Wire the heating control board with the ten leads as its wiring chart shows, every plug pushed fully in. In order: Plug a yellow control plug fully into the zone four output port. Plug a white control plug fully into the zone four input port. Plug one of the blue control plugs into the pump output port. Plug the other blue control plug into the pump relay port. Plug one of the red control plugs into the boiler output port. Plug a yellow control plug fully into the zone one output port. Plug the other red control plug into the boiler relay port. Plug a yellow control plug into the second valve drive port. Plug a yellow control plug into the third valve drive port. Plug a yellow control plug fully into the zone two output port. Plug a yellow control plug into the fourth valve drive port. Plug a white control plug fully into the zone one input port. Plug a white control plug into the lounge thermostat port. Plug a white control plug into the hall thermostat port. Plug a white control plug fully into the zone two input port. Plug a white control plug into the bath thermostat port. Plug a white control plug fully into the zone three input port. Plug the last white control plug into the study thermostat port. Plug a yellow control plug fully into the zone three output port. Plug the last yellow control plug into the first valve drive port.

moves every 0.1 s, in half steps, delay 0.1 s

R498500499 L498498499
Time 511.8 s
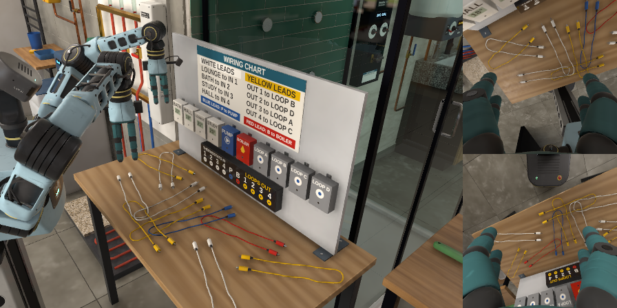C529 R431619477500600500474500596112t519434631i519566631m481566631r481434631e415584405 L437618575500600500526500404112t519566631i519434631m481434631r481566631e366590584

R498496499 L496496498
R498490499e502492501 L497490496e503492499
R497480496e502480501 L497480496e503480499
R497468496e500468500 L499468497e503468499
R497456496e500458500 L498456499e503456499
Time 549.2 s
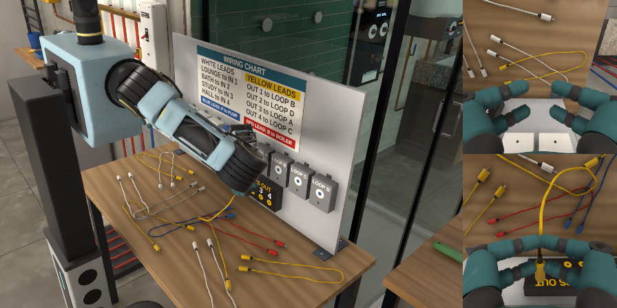C529 R512681504502600502437500578000t519495608i519506608m481511607r481489607e507607429 L418667609503600503438500578024t519520609i519480609m481480609r481520609e346581604

R555620531501500498500
R549582532501500498500
R536542526
R520518516501502498500
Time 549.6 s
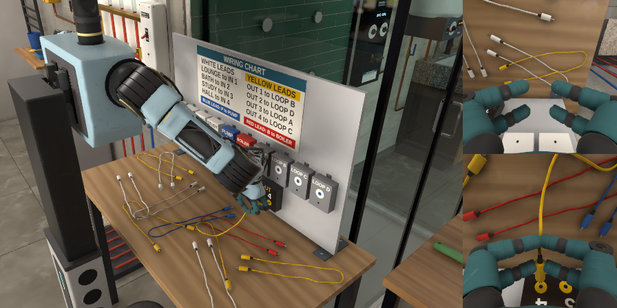C529 R522702509501600501437500577000t519495608i519506609m481511607r481489607e504615441 L418667609503600503438500578024t519520609i519480609m481480609r481520609e346581603

hold
hold
hold
hold
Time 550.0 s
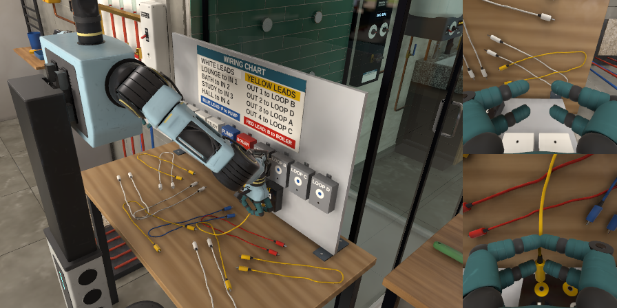C529 R524704512501600501437500578000t519495608i519506609m481511607r481489607e504617444 L418667609503600502438500578024t519520609i519480609m481480609r481520609e346581603

hold
hold
R500500500
hold
R500498500
R500498500
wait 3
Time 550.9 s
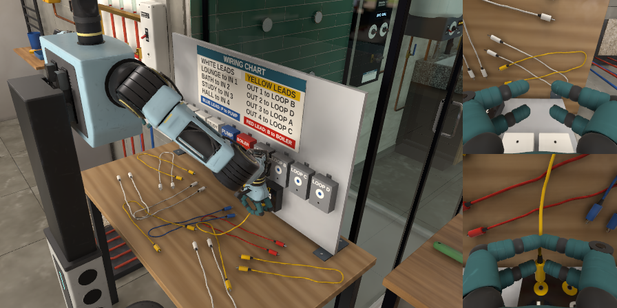C529 R524704512502600501437500578000t519495608i519506609m481511607r481489607e504617444 L418667609503600502438500578024t519520609i519480609m481480609r481520609e346581603

R503500502
R508502506499500502500
R508502506
hold
hold
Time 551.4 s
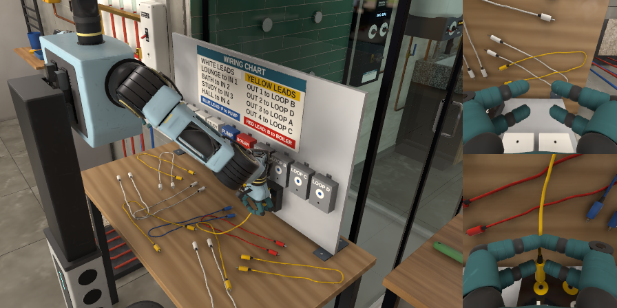C529 R525705513501600501437500578000t519495608i519506609m481511607r481489607e504617446 L418667609503600502438500578024t519520609i519480609m481480609r481520609e346581603

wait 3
R500500497
hold
R500500497
hold
R498498496
hold
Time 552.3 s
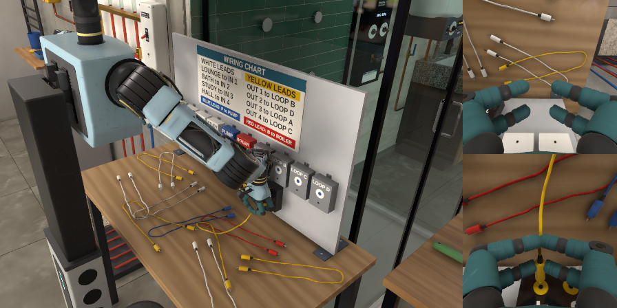C529 R526705513501600501437500578000t519495608i519506609m481511607r481489607e504617447 L418667609503600502438500578024t519520609i519480609m481480609r481520609e346581603

hold
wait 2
R502500501
R503500505
R505500507
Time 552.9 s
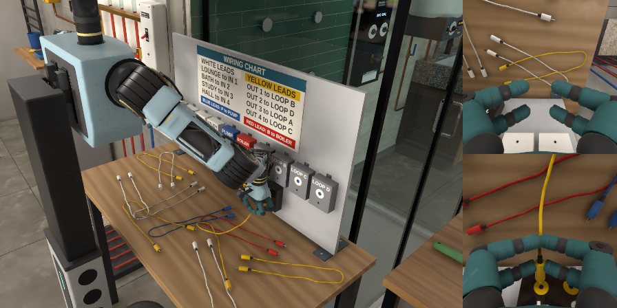C529 R526705513501600501437500578000t519495608i519506609m481511607r481489607e504617446 L418667609503600502438500578024t519520609i519480609m481480609r481520609e346581603

R506498505
R507498503
R509498505
R508498506
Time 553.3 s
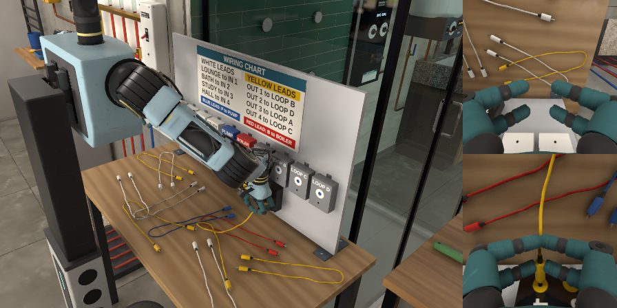C529 R527705514501600501437500578000t519495608i519506609m481511607r481489607e504617448 L418667609503600502438500578024t519520609i519480609m481480609r481520609e346581603

R509498507
R511498509
R515496510
R516496512501498498500
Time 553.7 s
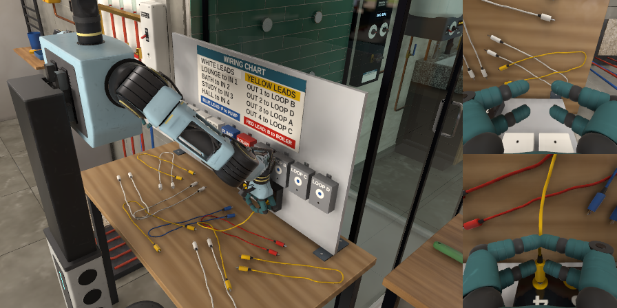C529 R528705515501600501437500578000t519495608i519506609m481511607r481489607e504617449 L418667609504600503438500578024t519520609i519480609m481480609r481520609e346581603

R520498513
R517498514
R514498511500500500500
R503498502
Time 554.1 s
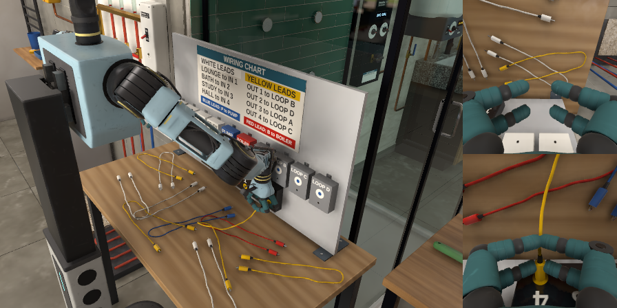C529 R529705516501600501437500577000t519495608i519506609m481511607r481489607e504617452 L418666608504600503438500578024t519520609i519480609m481480609r481520609e347581604

R498498496
hold
R497500498
hold
